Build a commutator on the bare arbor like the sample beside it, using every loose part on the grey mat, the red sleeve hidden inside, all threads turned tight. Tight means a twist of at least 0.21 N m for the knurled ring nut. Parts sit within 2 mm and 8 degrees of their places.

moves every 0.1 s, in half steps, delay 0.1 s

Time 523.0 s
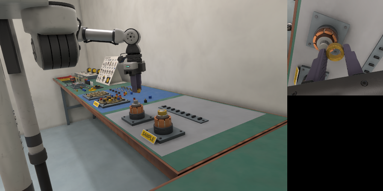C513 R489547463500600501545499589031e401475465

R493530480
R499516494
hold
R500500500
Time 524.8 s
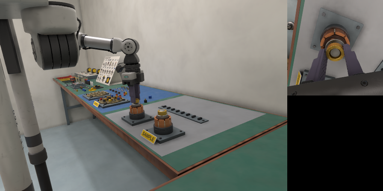C513 R488556459501600500547499588031e399479466

R500504500500620500500
R500504500500622500500
R500504500500622500500
R500504500500624500500
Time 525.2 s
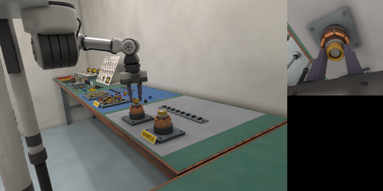C513 R488556459501600500598499521031e399481466

R500504500500624500500
R500504500500624500500e496516501
R500504500500622500500
R500504500500622500500
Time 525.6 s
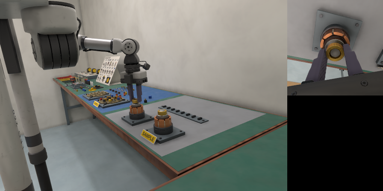C513 R488556459501600500577500437031e399482466

R500504500500624500500
R500504500500624500500
R500504500500622500500
R500504500500622500500
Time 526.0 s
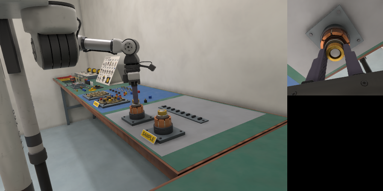C513 R488556458501600500488500401031e399484466

R500504500500624500500e500510500
R500504500500624500500
R500502500500624500500
R500502502500622500500
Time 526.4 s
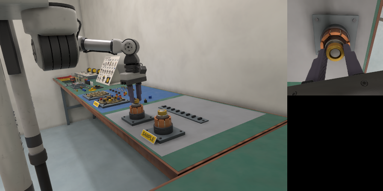C513 R488556458501600500421501438031e399485466

R500502502500622500500
R500502502500622500500
R500502502500622500500
R500502500500622500500
